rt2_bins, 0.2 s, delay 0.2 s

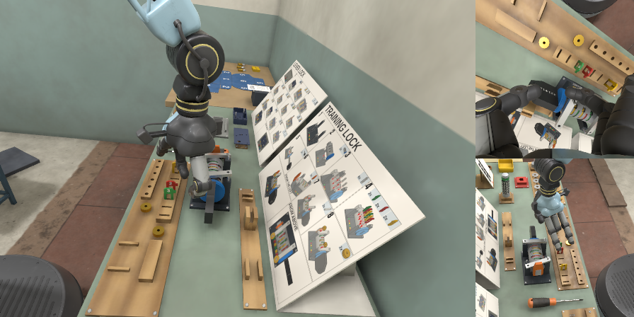R 671 -79 103, -2 1 -100, -27 96 1, 40, tips 0 -35 159, 30 125 157, 0 28 160, -30 125 157. Camera 637 -550 487, 24 80 -54, 97 -21 12

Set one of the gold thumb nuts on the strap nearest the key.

0 115 119 115 128 128 197 199 128 123 130 128 126 130 128 124 126 128 126 129
